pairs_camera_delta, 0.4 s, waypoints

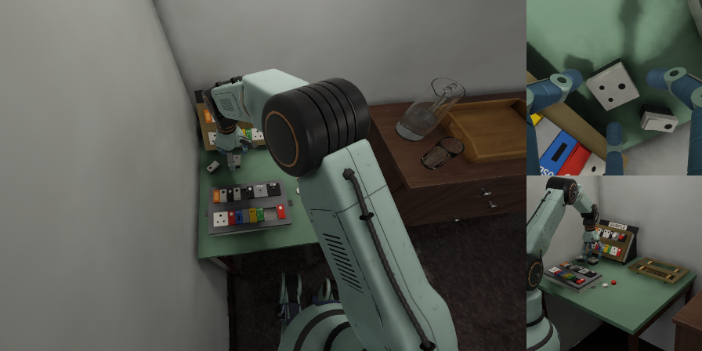R -109 -69 747, 0 50 86, -85 45 -26, 69, tips 0 -42 147, 37 21 147, -37 21 146. Base. Camera 666, 0 -50 -87

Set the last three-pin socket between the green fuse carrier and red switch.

position x=+1 y=+10 z=+17 grip=-17 thumb thumb_x=+0 thumb_y=+9 thumb_z=+0 index index_x=-9 index_y=-4 index_z=+0 middle middle_x=+7 middle_y=-4 middle_z=+0 | base forward=+0 left=+0 turn_left=+0.0
